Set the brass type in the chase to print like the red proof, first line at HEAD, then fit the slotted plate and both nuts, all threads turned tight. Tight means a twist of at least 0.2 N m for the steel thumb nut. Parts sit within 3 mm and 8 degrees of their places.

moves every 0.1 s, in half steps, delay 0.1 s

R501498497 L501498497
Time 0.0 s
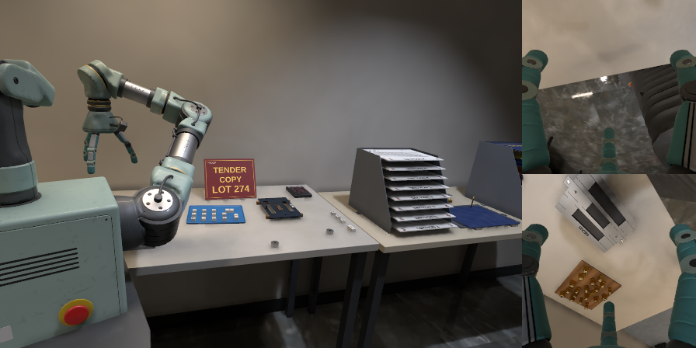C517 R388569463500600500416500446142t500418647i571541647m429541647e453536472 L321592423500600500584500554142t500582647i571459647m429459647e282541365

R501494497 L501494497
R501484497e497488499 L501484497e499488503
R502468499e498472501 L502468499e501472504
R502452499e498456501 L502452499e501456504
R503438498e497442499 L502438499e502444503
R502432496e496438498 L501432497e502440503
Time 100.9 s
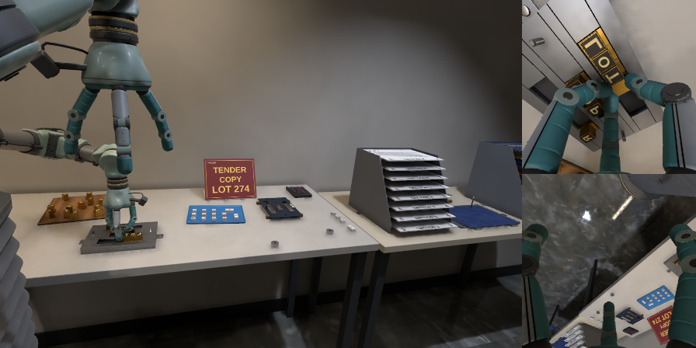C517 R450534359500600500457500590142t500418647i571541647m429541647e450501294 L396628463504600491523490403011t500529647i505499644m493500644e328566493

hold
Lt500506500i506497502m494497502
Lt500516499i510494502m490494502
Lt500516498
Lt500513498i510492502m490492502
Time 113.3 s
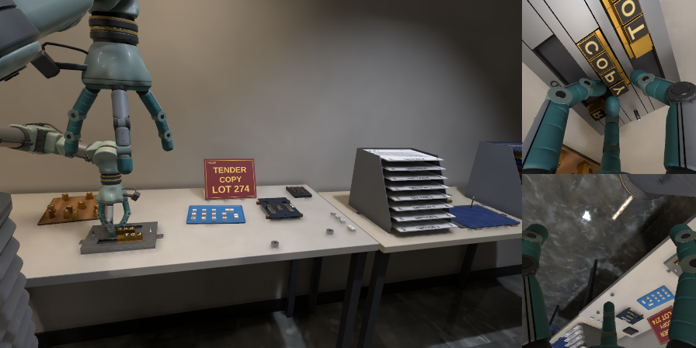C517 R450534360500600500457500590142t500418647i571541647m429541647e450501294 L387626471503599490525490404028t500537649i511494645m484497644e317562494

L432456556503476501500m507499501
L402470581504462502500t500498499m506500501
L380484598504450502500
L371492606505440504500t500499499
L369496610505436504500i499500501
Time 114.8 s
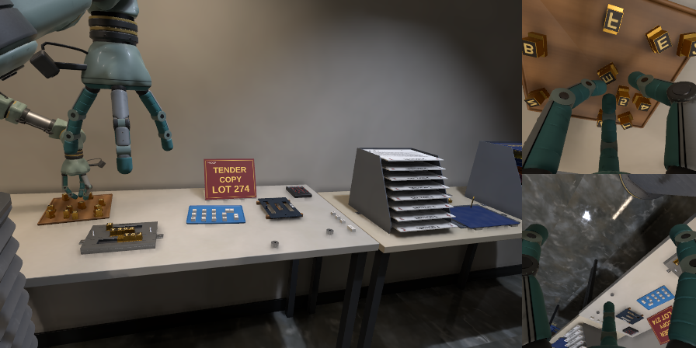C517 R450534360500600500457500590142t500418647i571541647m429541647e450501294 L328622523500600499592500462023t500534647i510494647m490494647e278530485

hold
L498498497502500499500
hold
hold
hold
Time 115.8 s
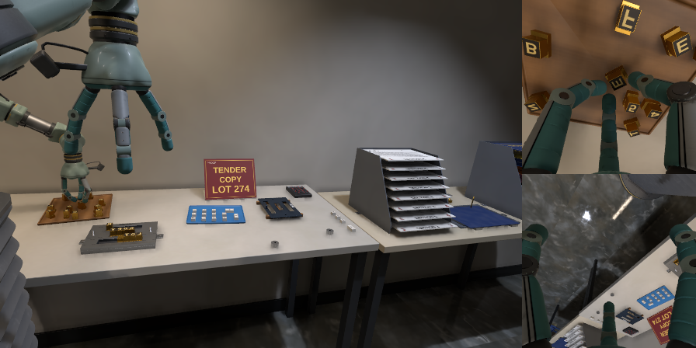C517 R450534360500600500457500590142t500418647i571541647m429541647e450501294 L328626523500600500593500463023t500534647i510494647m490494647e279532485

L501516497
L499508498
hold
hold
hold
Lt500490500i492505496m508505496
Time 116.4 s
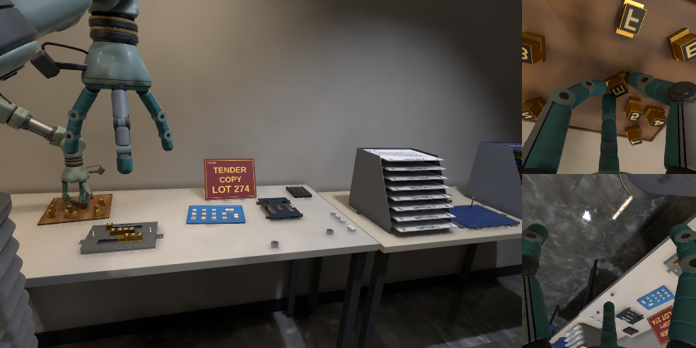C517 R450534360500600500457500590142t500418647i571541647m429541647e450501294 L328629523500600500593500462023t500534647i510494647m490494647e280533486

Lt500485500
hold
Lt500485499m506503497
Lt500481496i493506495m510506494
Lt500478494i489509492m513510491
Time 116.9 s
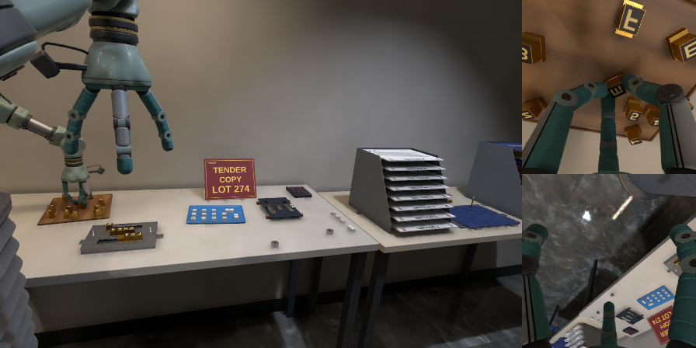C517 R450534359500600500457500590142t500418647i571541647m429541647e450501294 L328629523500600500593500462012t500524649i506494646m494494646e280533486

Lt500475489i487513489m513513489
Lt500474487i488516489m512516489
Lt500476488i489518489m511518489
Lt500478488i490519489m510520489
hold
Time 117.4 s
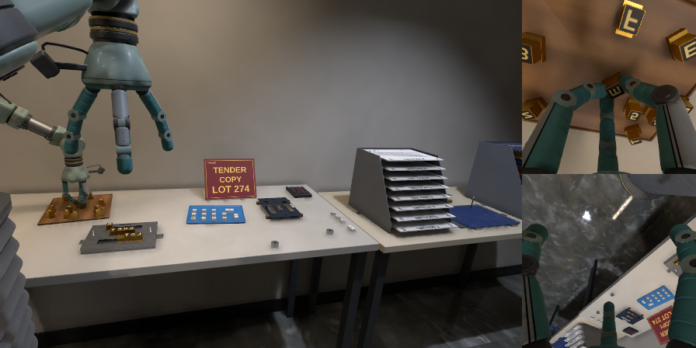C517 R450534360500600500457500590142t500418647i571541647m429541647e450501294 L328629523500600500593500462011t500523649i506494646m494494645e280533486

hold
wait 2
L501480497
L501460497
L501424497
L499400496
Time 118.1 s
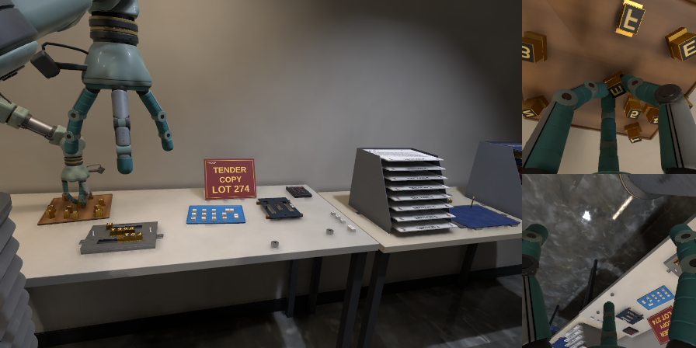C517 R450534360500600500457500590142t500418647i571541647m429541647e450501294 L328626523500600500593500462010t500525649i506496645m494496645e279531485

L498412497
hold
hold
hold
hold
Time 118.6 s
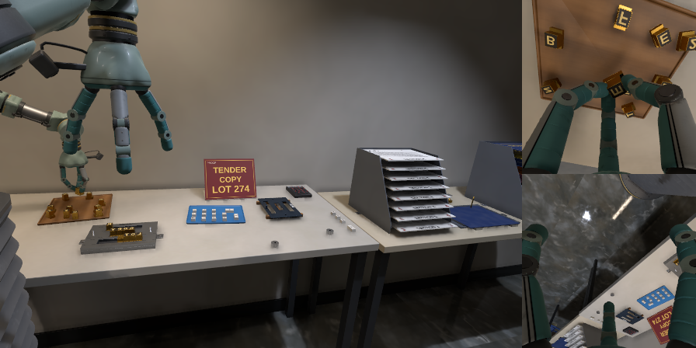C517 R450534359500600500457500590142t500418647i571541647m429541647e450501294 L328614523500600500593500462010t500525649i506496645m494496645e276527483

L499496496
hold
hold
L525496476499478498500
L554496454499454498500
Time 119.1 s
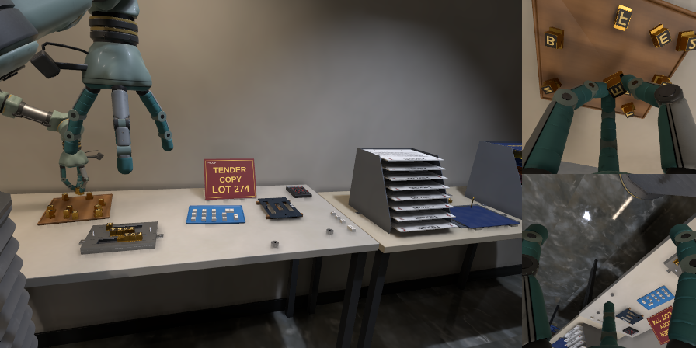C517 R450534359500600500457500590142t500418647i571541647m429541647e450501294 L328614523500600500593500463010t500525649i506496645m494496645e276527483

L583498430499422496500
L598498417499400496500
L602496412501386494500
L602496412501378494500
L599494414501376494500
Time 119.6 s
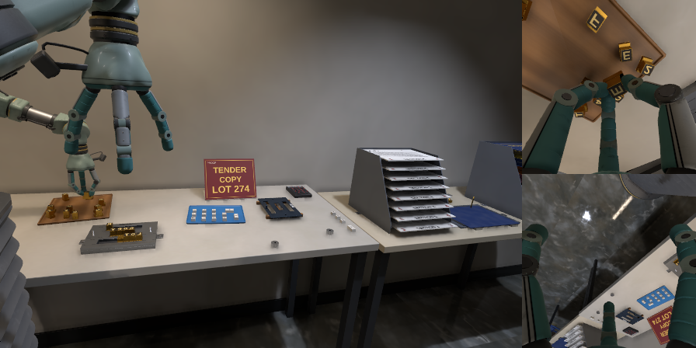C517 R450534360500600500457500590142t500418647i571541647m429541647e450501294 L342614511502600500599498511010t500525649i506496645m494496645e280531485

L597496415501372494500
L597496415504370495500
L602496412505366497500
L609496407505364497500e617588534
L611498403505366497500e636592529
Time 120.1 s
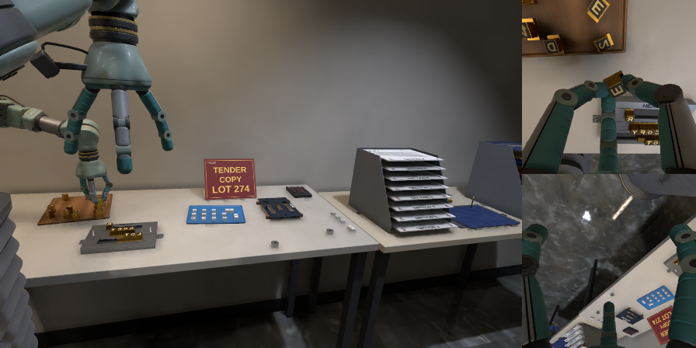C517 R450534360500600500457500590142t500418647i571541647m429541647e450501294 L364614493502600506548494587010t500525649i506496645m494496645e295546493

L612502405506376498500e654584521
L597510415504400499500e642576510
L577518431503430501500
L547516456502460499500
L522510475
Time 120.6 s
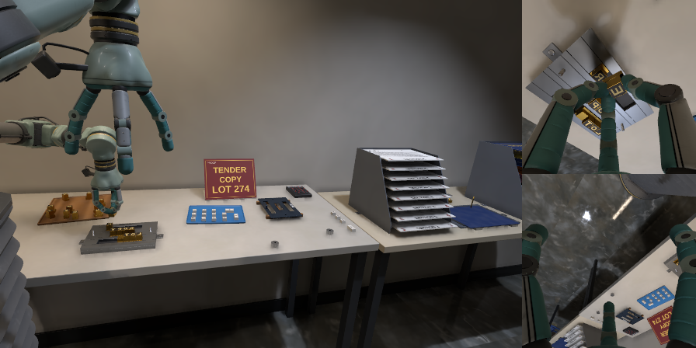C517 R450534360500600500457500590142t500418647i571541647m429541647e450501294 L383616478498600509482491598010t500525649i506496645m494496645e317559495

hold
L499498496500498500500
hold
hold
hold
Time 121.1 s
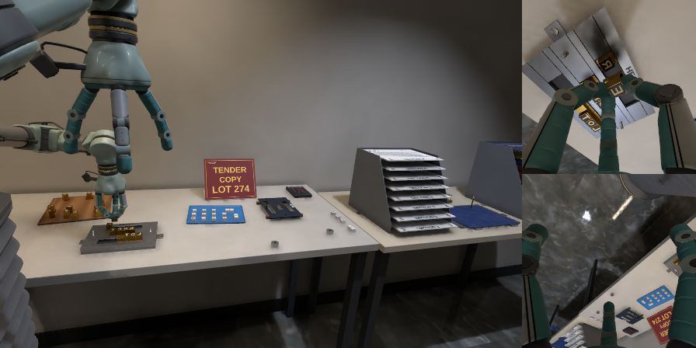C517 R450534360500600500457500590142t500418647i571541647m429541647e450501294 L386617475498600509474491596010t500525649i506496645m494496645e322561495

L501518497
L499536496501500502500
L498546497
L498540497
L498528497
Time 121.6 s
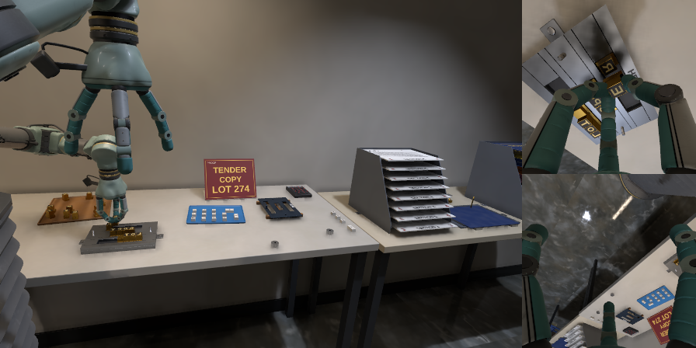C517 R450534359500600500457500590142t500418647i571541647m429541647e450501294 L386622475497600509474490596010t500525649i506496645m494496645e322564494

L498520497502498499500
L498514497
L495510496
hold
hold
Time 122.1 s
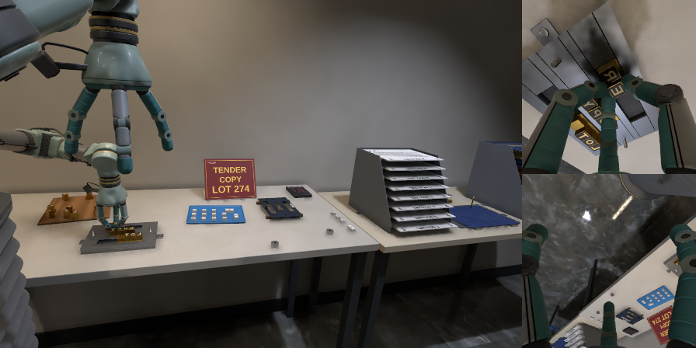C517 R450534360500600500457500590142t500418647i571541647m429541647e450501294 L386627475497599510473490596010t500525649i506496645m494496645e322566494

hold
hold
hold
Lt500511500i504498500m496498500
Lt500514498i507496500m493496500
Lt500511497i507495500m493495500
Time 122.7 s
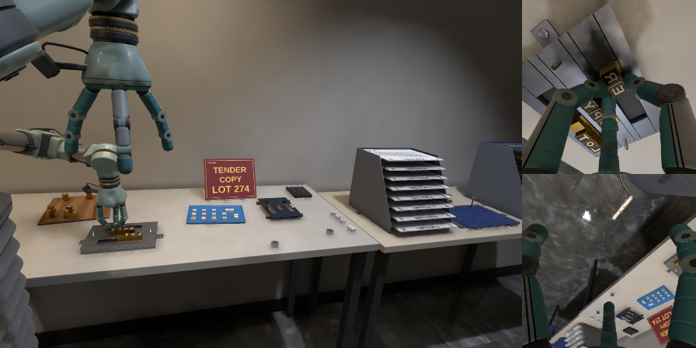C517 R450534360500600500457500590142t500418647i571541647m429541647e450501294 L386627474497599510473490596018t500532648i509496645m492496645e321566494

Lt500512498
Lt500503500i500500501m499499501
Lt500499502i497502501m502500503
Lm507503501
Lt500497501m508503500
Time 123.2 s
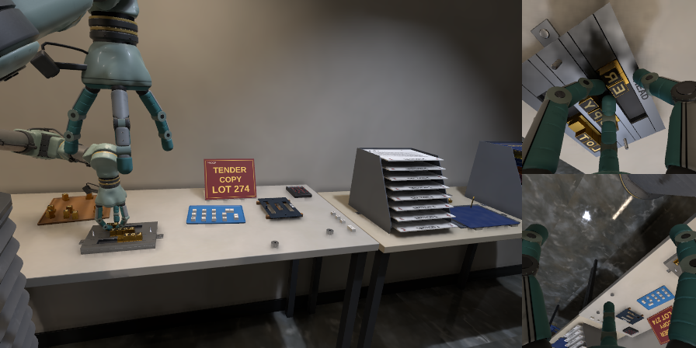C517 R450534359500600500457500590142t500418647i571541647m429541647e450501294 L386627474497599510473490596026t500539648i511494646m490494647e321566494

Lt500498500
Lt500497499m499500500
Lm496499500
Lt500498499
Lm497499500
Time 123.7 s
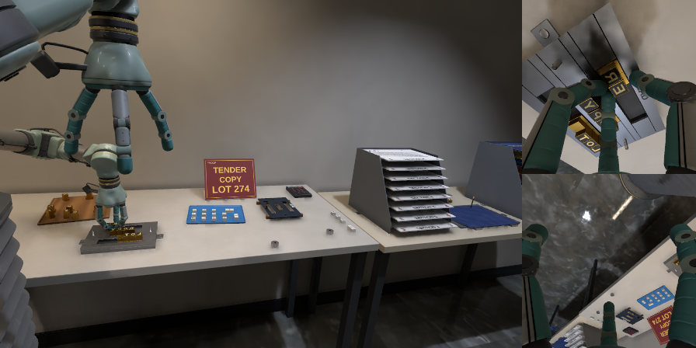C517 R450534359500600500457500590142t500418647i571541647m429541647e450501294 L386627474497599510473490596021t500535647i510494646m492495646e321566494

Li500500501
L499488498t500499500
L499472498
L485456506
L456448517497496499500
L420456535496492498500
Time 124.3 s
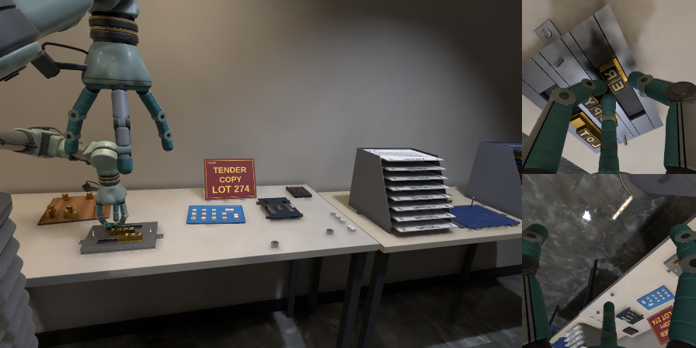C517 R450534360500600500457500590142t500418647i571541647m429541647e450501294 L385624475497599510473490596022t500534647i510494647m490494646e321565494

L385472551493486497500
L360486564491482497500
L347492570491480497500
L350496568491480497500
L361498562492482496500
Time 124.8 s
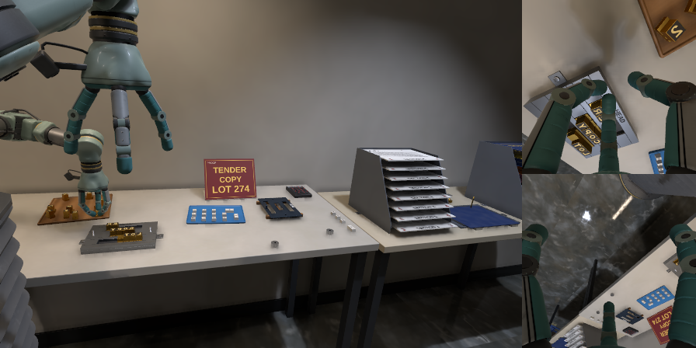C517 R449534360500600500457500590142t500418647i571541647m429541647e450501294 L361619486498600504463495593022t500534647i510494647m490494646e291543491

L383506552492484496500
L408514543
L437518528
L464514515500498500500
hold
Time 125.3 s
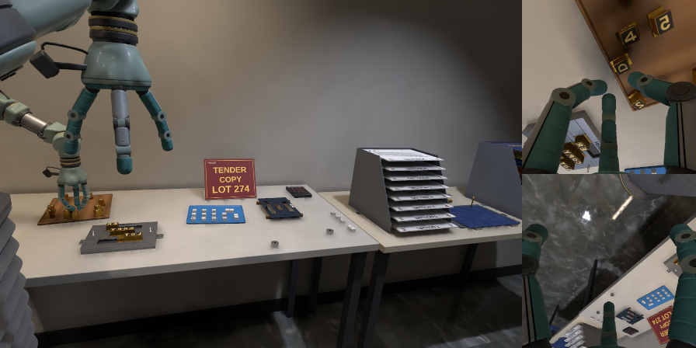C517 R450534359500600500457500590142t500418647i571541647m429541647e450501294 L342621495500600500455500590022t500534647i510494647m490494646e280529486

hold
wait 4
L501496497
hold
hold
L499498496
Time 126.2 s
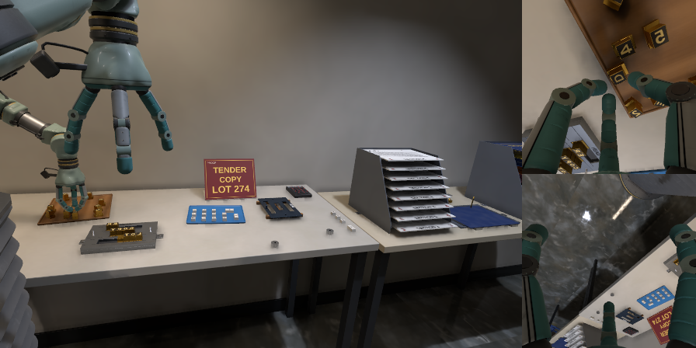C517 R450534360500600500457500590142t500418647i571541647m429541647e450501294 L340622496500600500455500589022t500534647i510494647m490494646e280528485

hold
hold
hold
L497508499500502500500
L497518499500504500500
L497528499
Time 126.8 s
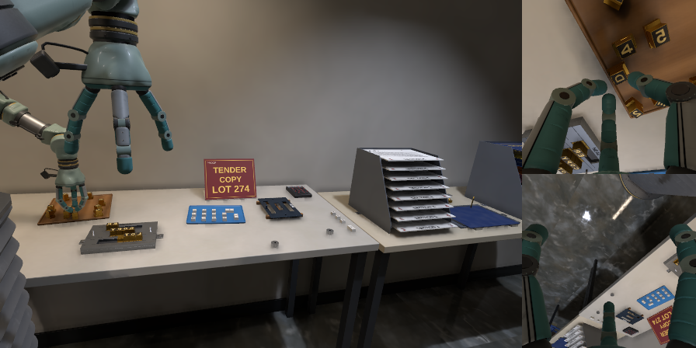C517 R450534360500600500457500590142t500418647i571541647m429541647e450501294 L340624496500600500456500590022t500534647i510494647m490494646e280529485

L497530499
L497524499
L499516498
L498508497
hold
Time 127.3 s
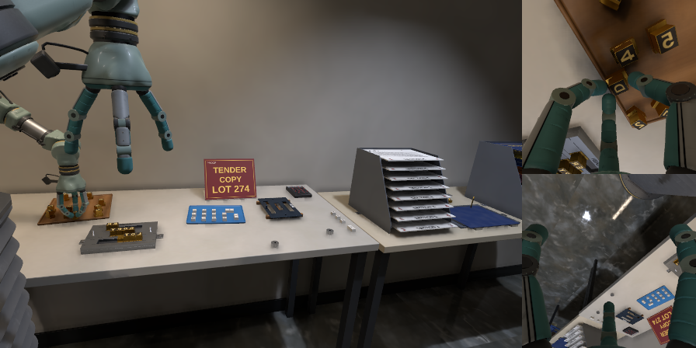C517 R450534360500600500457500590142t500418647i571541647m429541647e450501294 L340629496500600500457500590022t500534647i510494647m490494646e281531486

hold
hold
Lt500488500i492504496m507504497
Lt500485500
Lt500487499
Lt500481497
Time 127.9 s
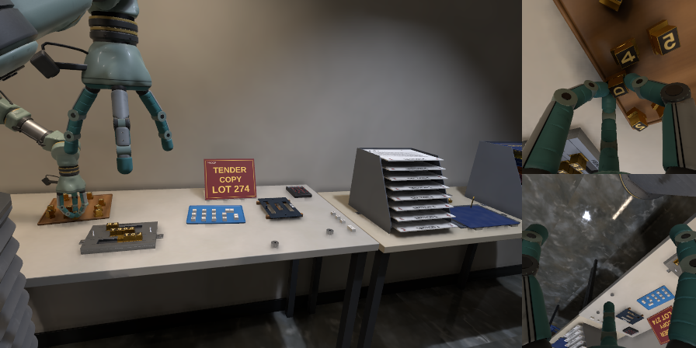C517 R450534360500600500457500590142t500418647i571541647m429541647e450501294 L339629496500600500457500590013t500528648i506496645m493496645e281531486

Lt500478493m505503497
Lt500476491i495504497m509507495
Lt500473486i492509493m512512491
Li489514490m511516490
Lt500474486i489517489m510519489
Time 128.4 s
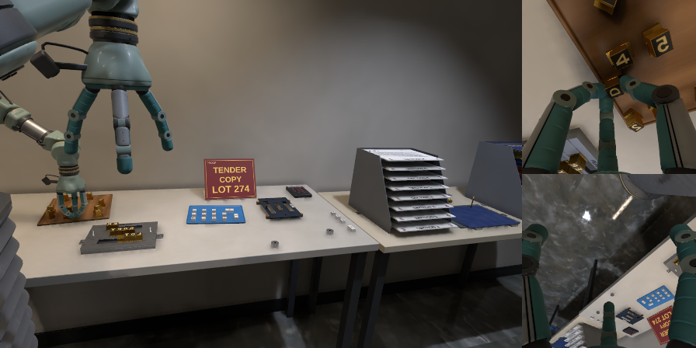C517 R450534360500600500457500590142t500418647i571541647m429541647e450501294 L339629497500600500457499590012t500522649i506493646m494492646e281531486

Lt500474486i490519489m509520489
Lt500474485i491520488m509520488
hold
hold
hold
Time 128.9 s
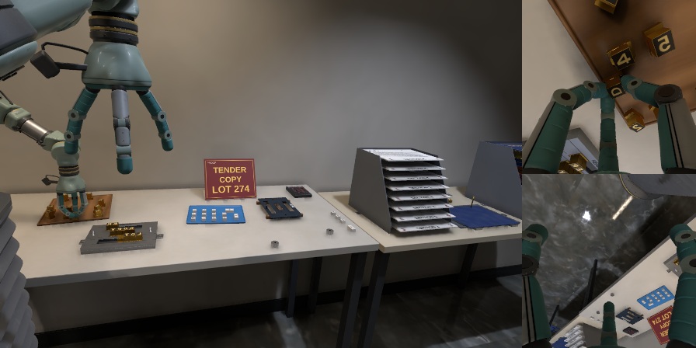C517 R450534360500600500457500590142t500418647i571541647m429541647e450501294 L339629496500600500457500590010t500524648i506495645m494495645e281531486

L499480498
L499458498
L501422497
L499400496e475466481
L498414497
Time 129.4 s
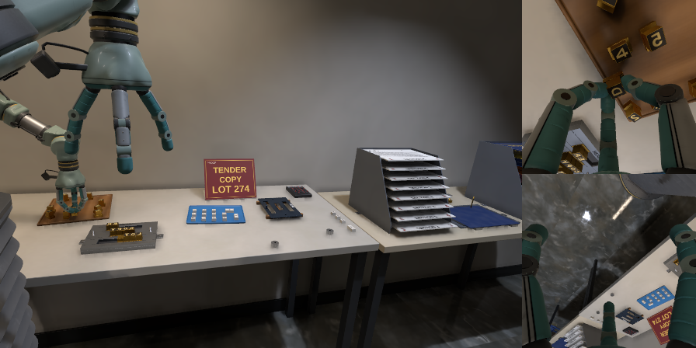C517 R450534360500600500457500590142t500418647i571541647m429541647e450501294 L340620496500600500457500590010t500524648i506496645m494495645e279527485

L498446497
hold
hold
hold
hold
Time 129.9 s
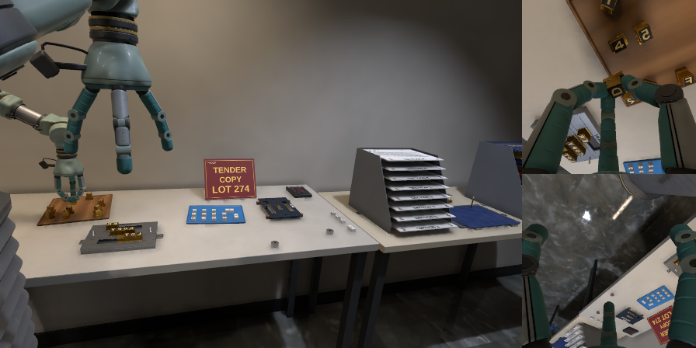C517 R450534360500600500457500590142t500418647i571541647m429541647e450501294 L340614496500600500457500590010t500524648i506496645m494495645e277525483

L530496484502502499500
L566496470503506501500
L612496451506512501500
L641498441508516504500
L659498436509518503500
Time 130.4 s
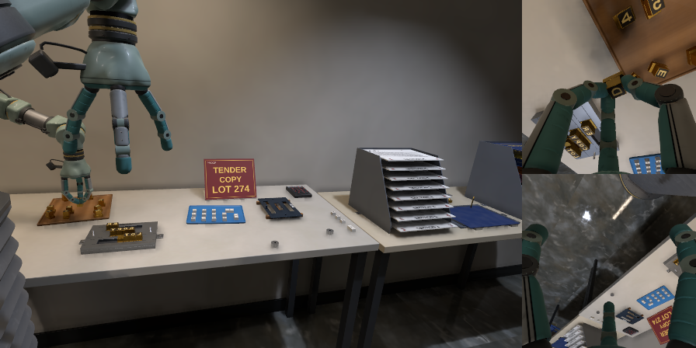C517 R450534359500600500457500590142t500418647i571541647m429541647e450501294 L350614492499600502460498592010t500524648i506496645m494495645e282531487

L664498432509518503500
L657498432509516503500
L643500437508514502500
L616508446507510503500
L587514461506508501500
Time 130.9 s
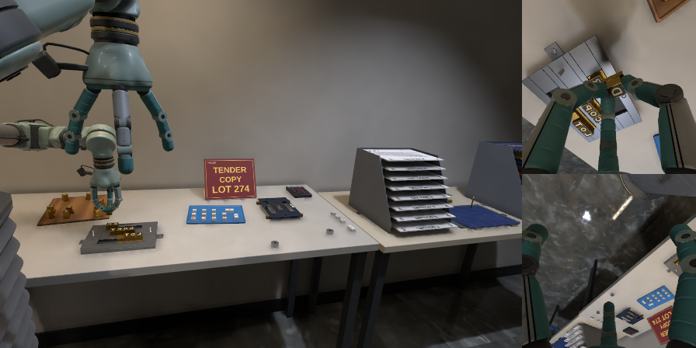C517 R450534360500600500457500590142t500418647i571541647m429541647e450501294 L384615479497600508472492596010t500524648i506496645m494495645e318562494

L551514475
L524508486
hold
hold
hold
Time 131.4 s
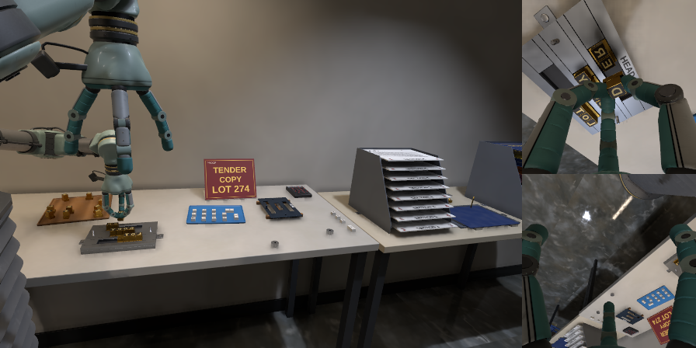C517 R450534359500600500457500590142t500418647i571541647m429541647e450501294 L390617476497600510474490596010t500524648i506496645m494495645e326566494

hold
L499518498499498498500
L497538499496496498500
L497548499
L497540499
L496528498
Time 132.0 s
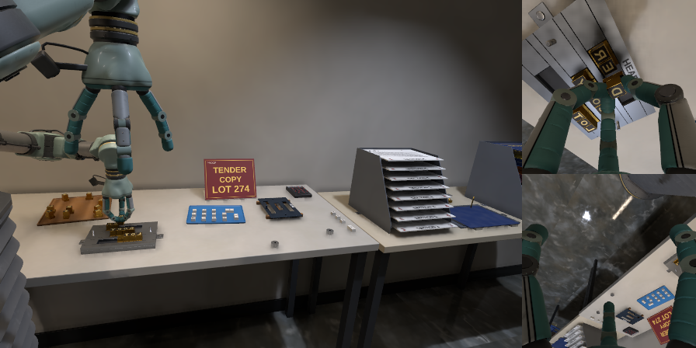C517 R450534359500600500457500590142t500418647i571541647m429541647e450501294 L390622476498600508472492596010t500524648i506496645m494495645e325568493

L498518497
L497514495
L497510495
hold
hold
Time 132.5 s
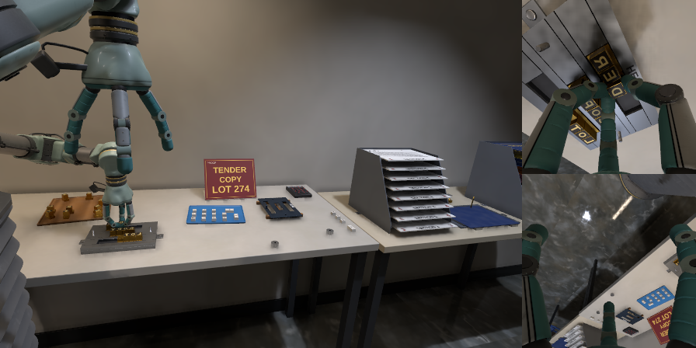C517 R450534360500600500457500590142t500418647i571541647m429541647e450501294 L390627476498600508472492596010t500524648i506496644m494495644e324571492

hold
hold
Lt500515499i506497500m494497500
Lt500512497i508495499m492495499
Lt500511496
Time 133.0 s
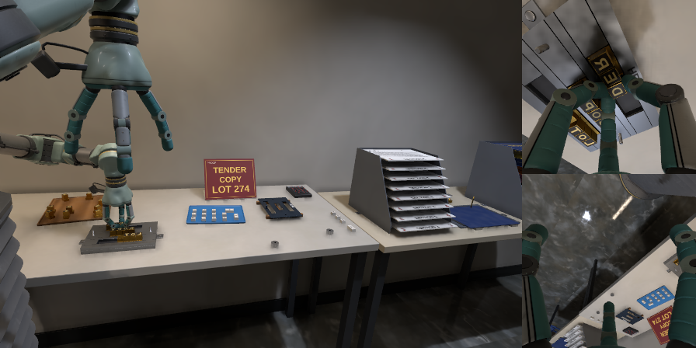C517 R450534360500600500457500590142t500418647i571541647m429541647e450501294 L390627476498600508472492596015t500530647i508496644m492496644e324571492

Lt500511498i504496501m496497501
Lt500503501i500500503m501500503
L499498498t500499502i492504500m508505500
Lt500496502i492504500m508505500
Lt500497501i493503500m505503500
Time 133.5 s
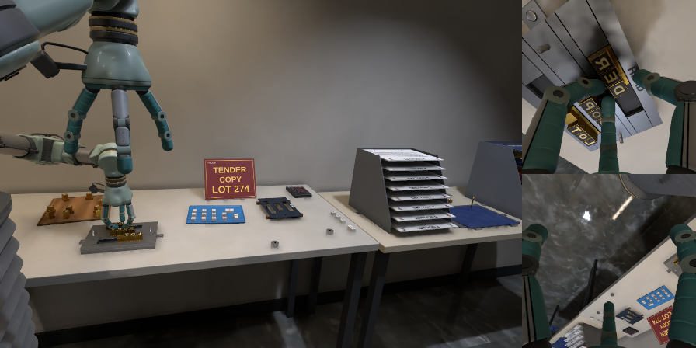C517 R450534360500600500457500590142t500418647i571541647m429541647e450501294 L390627476498600508472492596024t500538646i509494645m491494645e324571492

L499498498t500497500i500500501m499500501
Li503499501m498499501
Lt500498500m498499501
hold
Lt500499500i501499501
hold
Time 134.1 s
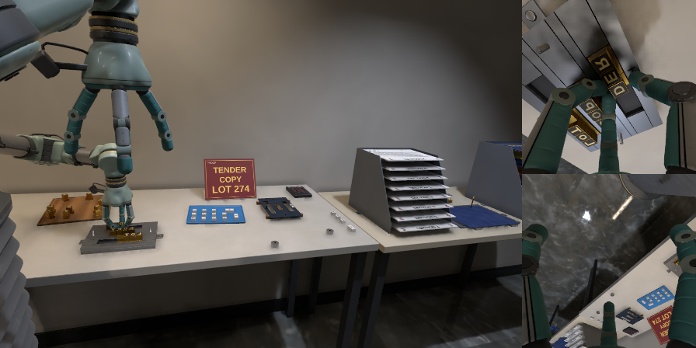C517 R450534359500600500457500590142t500418647i571541647m429541647e450501294 L390627476498600508472492596022t500534647i510494646m491495647e324571492

L499488498
L499470498m499500500
L486456507500498500500
L461448524500494500500
L429458548500488500500
L397472572497482499500
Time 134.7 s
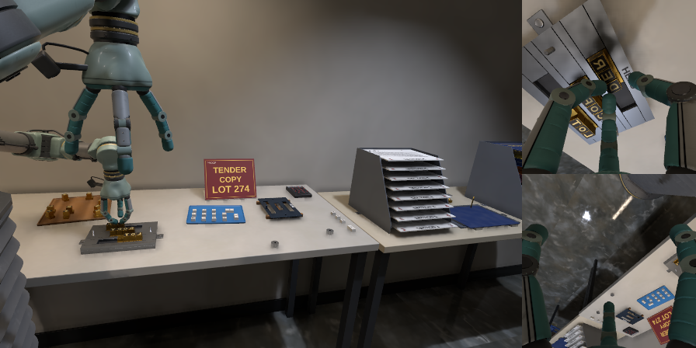C517 R450534359500600500457500590142t500418647i571541647m429541647e450501294 L386620479498600508470492595022t500534647i510494647m490494647e319566494

L376486588497476499500
L365492596496470498500
L364496599496468498500
L364494599496466498500
L366494598496464498500e414376473
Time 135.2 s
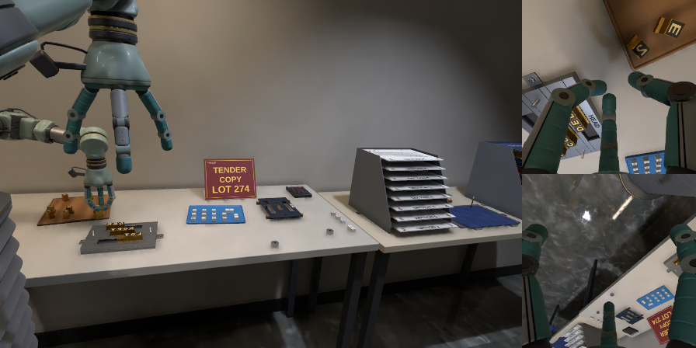C517 R449534360500600500457500590142t500418647i571541647m429541647e450501294 L363620496497600504454495589022t500534647i510494647m490494647e297551493

L366494598498464497500e430386468
L366494598498462497500
L361496599498464497500
L361496599498464497500
L361496599499466498500
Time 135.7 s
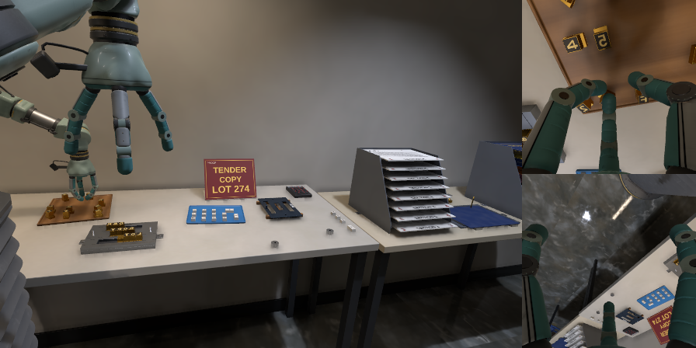C517 R450534359500600500457500590142t500418647i571541647m429541647e450501294 L336619516498600501433498575022t500534647i510494647m490494647e282529487

L368498594499470498500
L378500587499474498500
L395508573501480497500
L418516558502486499500
L444518538
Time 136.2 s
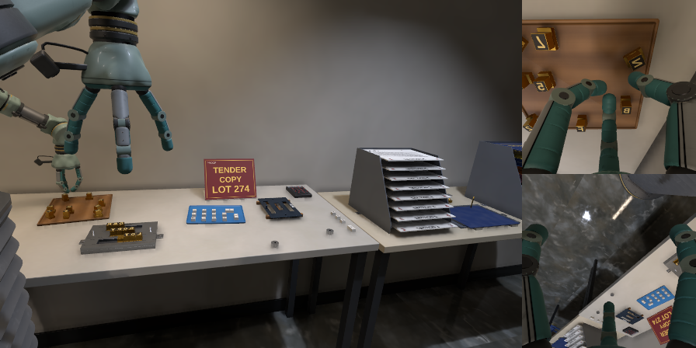C517 R450534360500600500457500590142t500418647i571541647m429541647e450501294 L310621535500600500420501560022t500534647i510494647m490494647e278525484

L469512519501496502500
hold
L496500498
L498498497500500500500
hold
hold
